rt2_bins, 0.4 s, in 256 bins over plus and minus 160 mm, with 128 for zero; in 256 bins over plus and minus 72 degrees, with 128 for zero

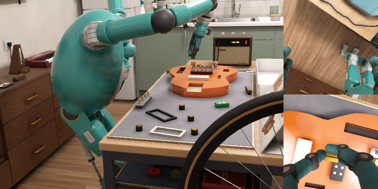R 472 -127 1012, -30 6 -95, -13 99 10, 8, tips 0 -16 144, 12 -1 143, -12 19 147. L 289 452 1054, 0 0 -100, 34 -94 0, 126, tips 0 75 145, 12 -74 147, -12 -74 147. Base. Camera 468 -1771 1324, -14 95 -29, 99 13 -4

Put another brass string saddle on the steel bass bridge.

0 164 204 109 128 127 127 255 128 128 128 128 128 128 128 128 128 128 128 128 128 128 128 0 128 128 128 128 128 128 128 128 128 128 128 128
